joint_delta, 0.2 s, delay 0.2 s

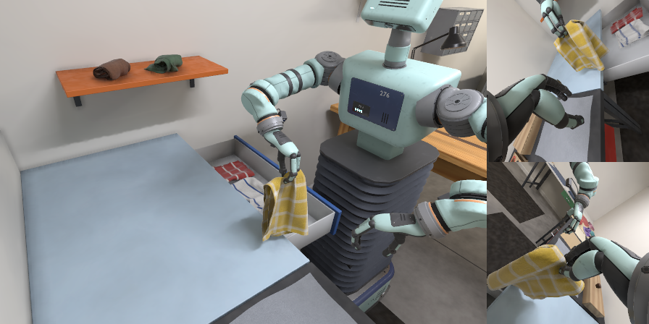R joints 84 24 -46 73 113 -80 -11, 552 86 1005, 7 16 -98, 0 99 16, 0, tips 12 35 104, 18 47 105, 4 48 105. L joints 55 90 -50 103 133 -51 -25, 513 317 952, 8 -11 -99, -61 78 -14, 43, tips 13 -11 104, 18 -68 105, 3 -67 105. Torso joints 209. Base. Camera 981 498 1414, -50 -68 -53, -82 57 3

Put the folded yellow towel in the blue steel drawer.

R488499480591466531582500t503516493i499489496m500495498 L500500500500499500501500t500499500i500500500m500501500 B500500500
